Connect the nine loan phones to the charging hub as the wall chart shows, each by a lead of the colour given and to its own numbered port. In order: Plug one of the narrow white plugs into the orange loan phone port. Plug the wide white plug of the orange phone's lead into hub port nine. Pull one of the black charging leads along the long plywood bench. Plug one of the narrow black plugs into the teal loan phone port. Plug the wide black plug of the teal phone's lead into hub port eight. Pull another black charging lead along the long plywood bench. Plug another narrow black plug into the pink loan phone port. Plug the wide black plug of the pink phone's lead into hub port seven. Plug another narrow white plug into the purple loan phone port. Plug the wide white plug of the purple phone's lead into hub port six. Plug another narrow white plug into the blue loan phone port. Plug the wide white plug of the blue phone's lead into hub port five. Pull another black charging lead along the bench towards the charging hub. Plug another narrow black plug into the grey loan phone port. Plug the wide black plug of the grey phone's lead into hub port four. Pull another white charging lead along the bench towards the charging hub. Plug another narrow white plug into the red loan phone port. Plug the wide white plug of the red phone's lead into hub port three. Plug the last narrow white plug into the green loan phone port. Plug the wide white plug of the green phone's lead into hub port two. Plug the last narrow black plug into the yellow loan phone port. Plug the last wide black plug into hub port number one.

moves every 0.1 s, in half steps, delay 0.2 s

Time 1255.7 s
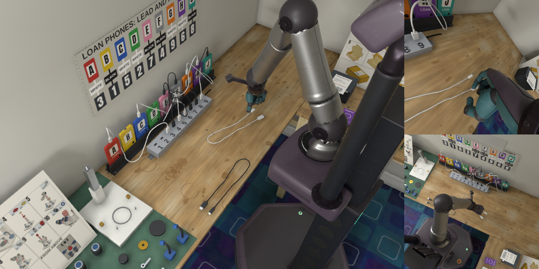C550 R554771511493598479532522592011t517528607i517566608m507543574r490540566l478539560e567634461

R518504519506582497500e478520523
R516506519505582495500
R514506520505582493500
R512508520503582493500
R512508520502582491500
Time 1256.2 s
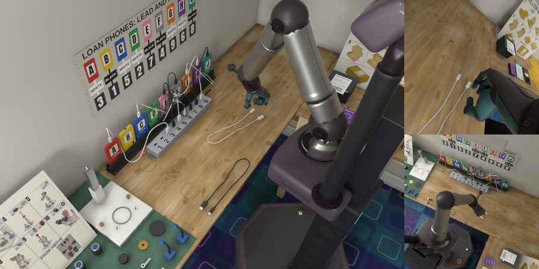C550 R557772515486598489578518560011t517528607i517566608m507543574r490540566l478539560e563638464

R510510522502584491500
R510512522502582489500
R508512523500582490500e477544549
R506514523498582490500e482548554
R506516523498582490500e485552560
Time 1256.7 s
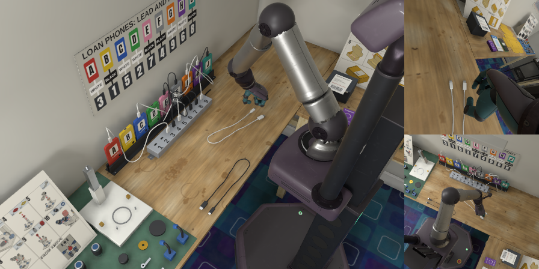C550 R559774520488599499599512506011t517528607i517566608m507543574r490540566l478539560e557645471

R505520526496582491500
R505522526496582491500
R503530526494574491500
R503540524494560491500
R501540518495540493500
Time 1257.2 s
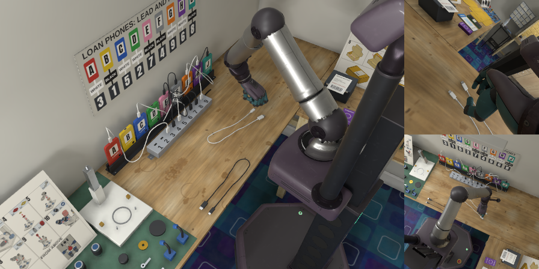C550 R560778525496600502587504450011t517528607i517566608m507543574r490540566l478539560e553655482

R502528512
hold
hold
hold
R500524502500508502500
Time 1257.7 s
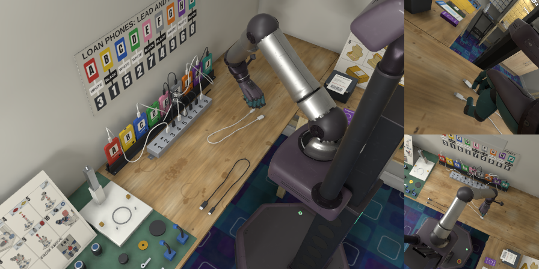C550 R560784528500600499573499432011t517528607i517566608m507543574r490540566l478539560e552665491

R501546504500514502500
R501558504500514500500
R501552504
R500538502
R500526500
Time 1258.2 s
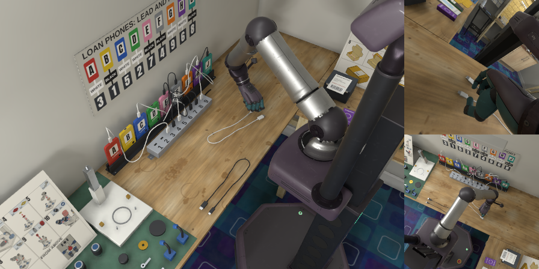C550 R560791529500600499569500428011t517528607i517566608m507543574r490540566l478539560e551669494

hold
R498506502
R493502507
R489500514
R488498512
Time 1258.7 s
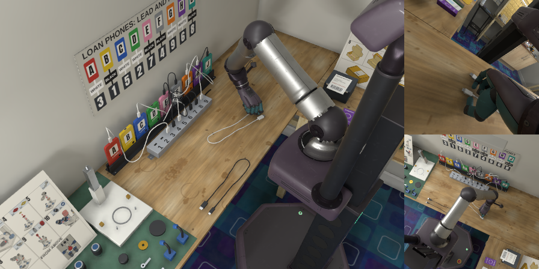C550 R560795529500600499568500427011t517528607i517566608m507543574r490540566l478539560e550674496

R493498507
R502502498
R509504492
R509508492
R507508495
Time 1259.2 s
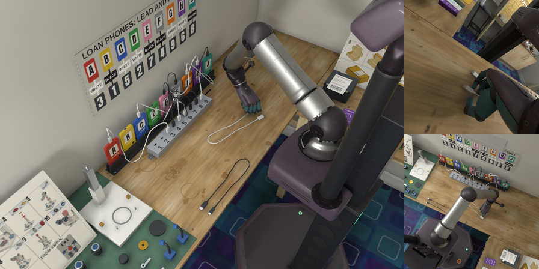C550 R558796531500600499568500427011t517528607i517566608m507543574r490540566l478539560e550675496

R504508497
Re507502507
hold
hold
hold
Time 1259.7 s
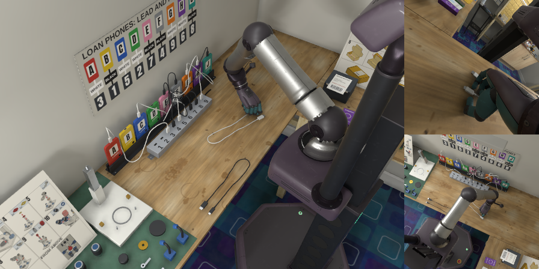C550 R559797530500600499568500427011t517528607i517565607m507543574r490540566l478539560e550675496

hold
Rt500505500i500495501
hold
hold
Rt500502500i501495500
Ri501495500
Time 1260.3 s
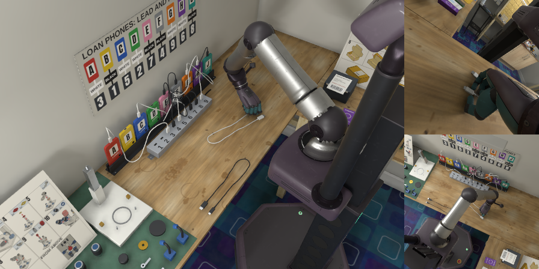C550 R559797530500600500568500427005t517532607i518561608m507543574r490540566l478539560e551675497

Rt500502500
Rt500499500i499500500
Rt500501499i500498499r500500499l501500499
Rt501504497i501495497m500500497r500500497l501500497
Rt501507497i501493497
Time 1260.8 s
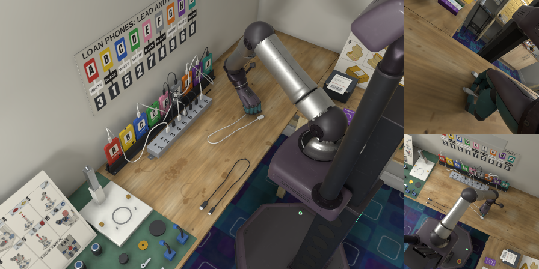C550 R559797530500600500568500427002t517533606i518558607m507543574r490540566l478539560e551675497

R502498498t501506497i501494497m500500497r500500497l501500497
R502492500t500507497i501493497m500500497r500500497l501500497
R502486500m500500497r500500497
R502476500m500500497r500500497l500500498
R502466498m500500497r500500497l500500498
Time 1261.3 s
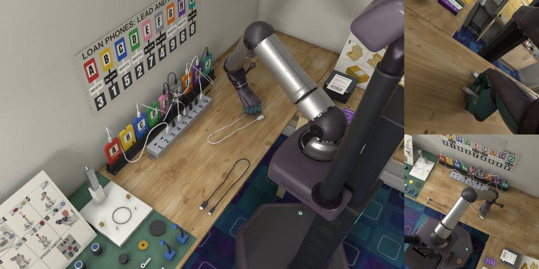C550 R559796530500600499568500427001t518534606i518557607m507544569r490540562l479539556e551675497

R502458498
R500462500t501507497m500500497r500501498l500501498
R502474500
hold
Rm500501498r499501499l500501499
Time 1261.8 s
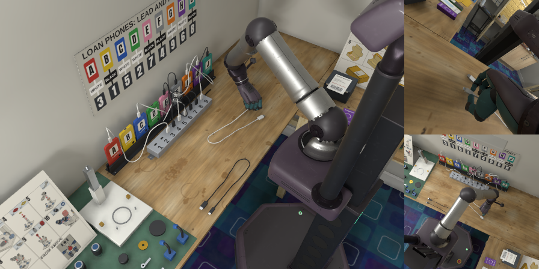C550 R559790530500600500568500427001t518534606i518557607m507544565r491540558l479540553e552671495

hold
hold
R490474490495510507500t501512494i502488493m500500501r500502499l500501500
R475446478489520516500t502517491i504484490m500500501
R452424462484534532500t502517490i502483489
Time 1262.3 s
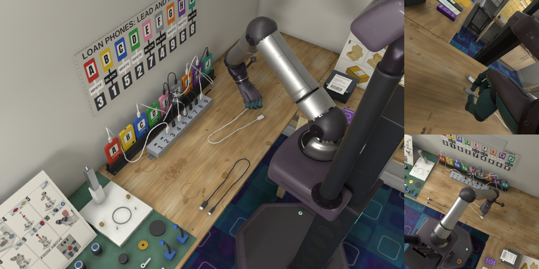C550 R559789530500600499568500427001t518534606i519557607m507545563r490541557l478541552e552670494

R433416450480542543500t502518490i500483489m500501499
R416416443480548553500i503482488l500500499
R405418441482552556500
R397422440487552558500
R391428441493550558500
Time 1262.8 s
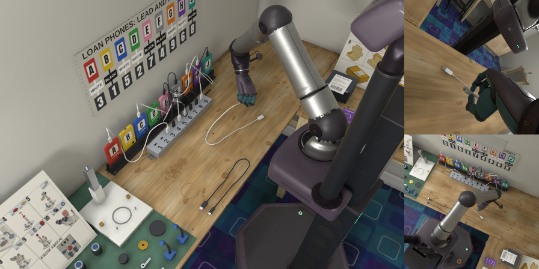C550 R546774521474596492547505412001t516535607i519557608m507545563r490543556l478542551e561659493

R386432445497548558500
R380436448501546557500
R377440452504544554500
R373442455508542553500
R372446457514542552500
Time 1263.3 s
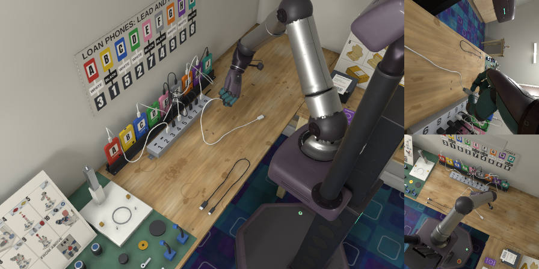C550 R522760510438578504511513402001t516535607i519557608m507545563r490543556l478542551e572646487

R368450460516540550500
R367456464519538547500
R364462469523536545500
R361470474524536540500
R359478476526534538500t505518489
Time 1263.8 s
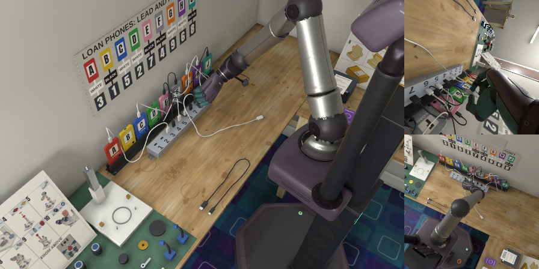C550 R494748504419551530478521405001t516535607i519557608m507545563r490543556l478542551e577641481

R360490484527532534500
R366502489526528528500
R380516499520520519500
R397528505
R425536510
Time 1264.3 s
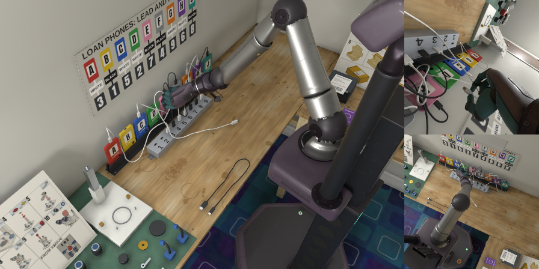C550 R465744502420524555452528417001t518534607i519557608m507545563r490543556l478542551e567646483

R447538512
R471528508
hold
hold
hold
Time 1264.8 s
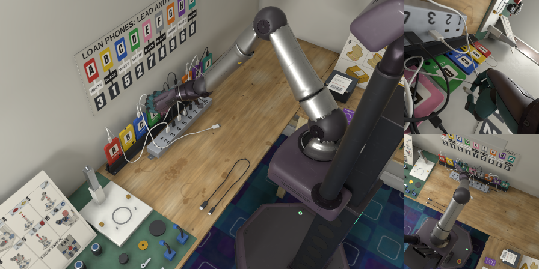C550 R452750504421520558448530420001t518534607i519557608m507545563r490543556l478542551e556656486

hold
R500500502502500500500
R500504502504500499500
R500508502
R500510500t502520488i504482488
R502512500502500500500
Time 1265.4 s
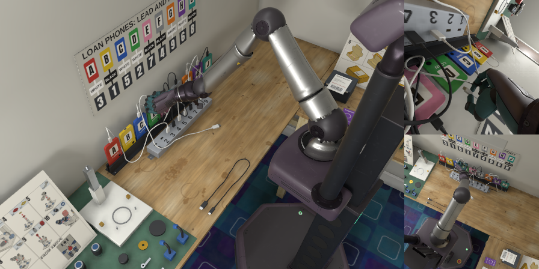C550 R451751504421519558449531420001t518534607i519557608m507545563r490543556l478542551e555657486

R502512500
hold
hold
hold
hold
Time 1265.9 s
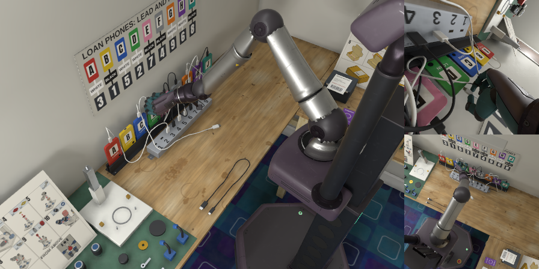C550 R451753504421518558449532420001t517534607i518557608m507545563r490543556l478542551e553658486

R506500501
R506494501
R509492502498500498500
R507492505496502499500
R507494503
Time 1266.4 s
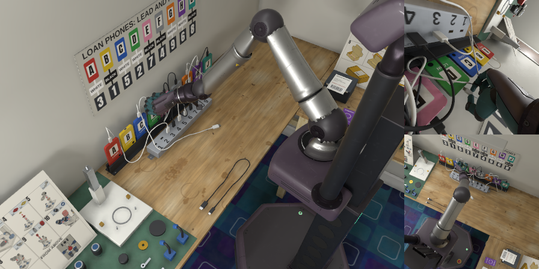C550 R451753504421519558449532420001t517534607i518557609m507545563r490543556l478542551e554658486

R504500501
R504502499498500502500
R502504500
R502506500
R502508500500500500500
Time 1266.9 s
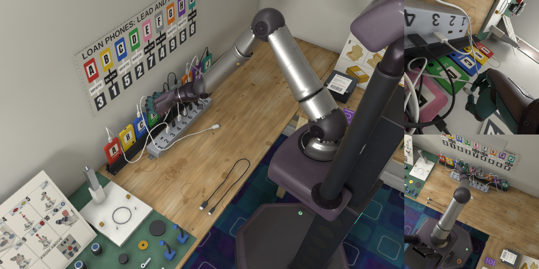C550 R451753504421520559448530420001t517534607i518557609m507545563r490543556l478542551e555658486

hold
hold
hold
R504496501
R504488501
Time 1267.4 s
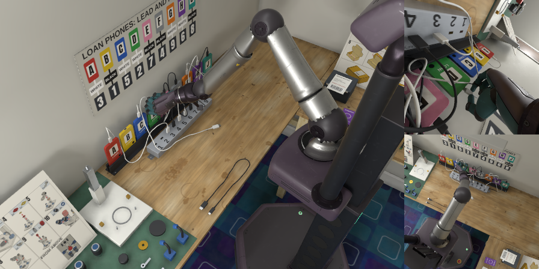C550 R451753504421520558448530420001t517534607i518557609m507545563r490543556l478542551e554658487

R502488500
R500490498
hold
R502500498
hold
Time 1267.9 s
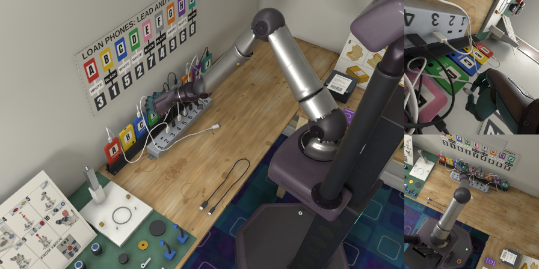C550 R451752504421520558448530420001t517534607i518557609m507545563r490543556l478542551e555658487

R502504500
R502506500
R502508500
R502508500
hold
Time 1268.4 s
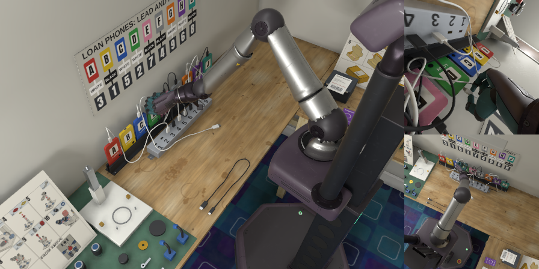C550 R451753504421520558448530420001t517534607i518557609m507545563r490543556l478542551e554658487

hold
hold
R508502500498496519500
R512502500495494536500
R515502501492496544500e495558546
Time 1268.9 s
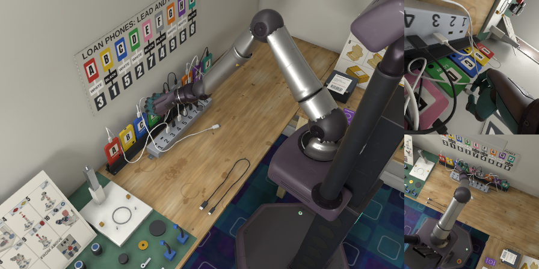C550 R451754504421520558448530420001t516535607i518557609m507545563r490543556l478542551e554659487

R515502501488500545500
R513504504481506540500
R511506504476506535500
R511506506471498530500
R511508506470488526500
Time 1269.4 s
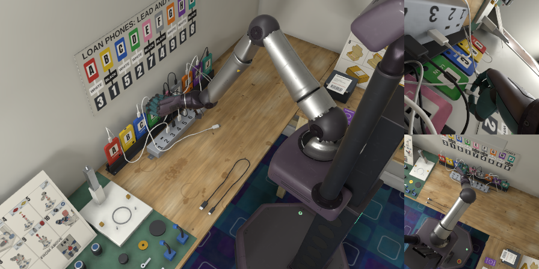C550 R453753504418502557443508418001t516535607i518557609m507545563r490543556l478542551e554668495

R509510506472480522500
R509510506477478517500
R507510503488488510500
R504510499499502506500
R501510496512516498500
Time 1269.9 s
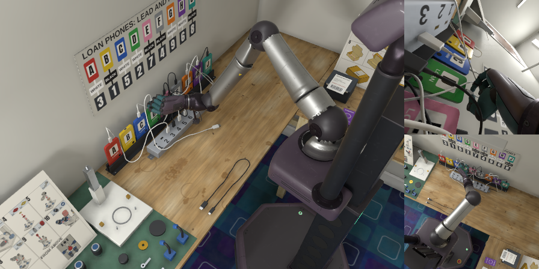C550 R454753505413498550451484414001t515535606i518557609m507545563r490543556l478542551e556678502

R501512494517522493500e482492483
R501510496515512491500
R504510497505498493500
R504508499501492496500
hold
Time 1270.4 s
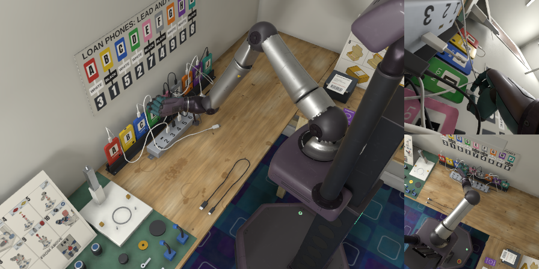C550 R453754505417495556445490417001t514535606i518557609m507545563r490543556l478542551e555678501

hold
hold
hold
R504506499498504500500i505481486
R506506499498506500500
R506506499498502500500
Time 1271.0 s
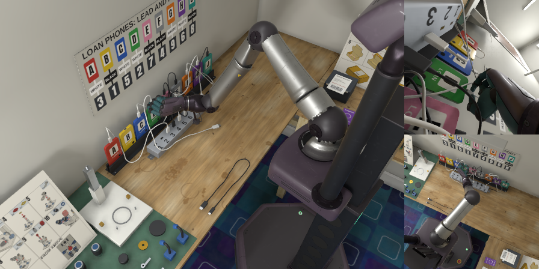C550 R453754505415496553448491415001t514535606i518557609m507545563r490543556l478542551e555678501

R506506499498498500500
R504508499500496500500
hold
hold
hold
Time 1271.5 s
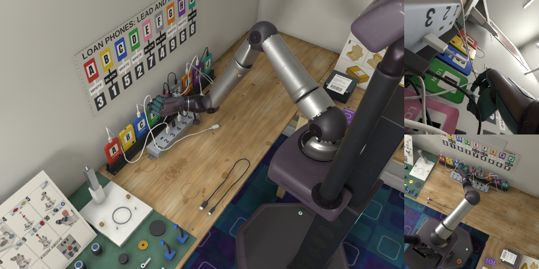C550 R454754505416496553447490416001t514535606i518557609m507545563r490543556l478542551e555678501

R506508501496504501500
R506508501494506503500
R509508502493500503500
R509508502493492503500
R509508504493484503500
